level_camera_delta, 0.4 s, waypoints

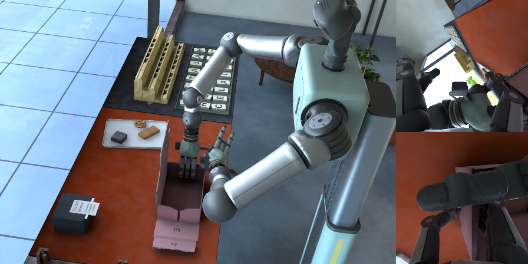R 60 1314 1456, -2 97 -25, -7 -25 -97, 5, tips 0 -10 143, 23 13 146, 0 13 146, -23 13 146. L 148 1215 1492, -8 26 96, -57 78 -26, 89, tips 0 56 145, 23 -97 134, 0 -51 146, -23 -101 130. Base. Camera 1344, 5 60 80, 100 -8 0

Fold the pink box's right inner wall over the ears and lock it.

R499501501500500500503t500499500i500500500m500501500r500502500 L499475467502499495519t500517495i500496497m500500500r500497497 B500500500
